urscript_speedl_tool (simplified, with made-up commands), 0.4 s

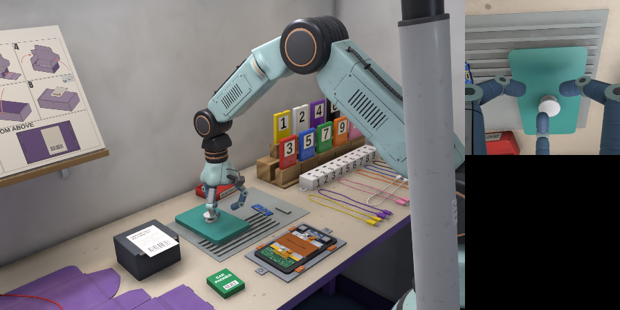R -56 565 1014, 3 100 -3, -99 3 -15, 48, tips 0 -32 133, 28 16 133, -28 16 133. Base. Camera 1426, -2 37 93, 100 5 0

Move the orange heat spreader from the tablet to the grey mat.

speedl(in_tool([0.142, -0.144, 0.006, -0.01, -0.03, -1.31]), a=5)
rq_move(172)
set_thumb([0.000, 0.003, -0.001])
set_index([-0.003, 0.000, 0.000])
set_middle([0.001, -0.003, 0.001])
set_base([0.000, 0.000, 0.000])
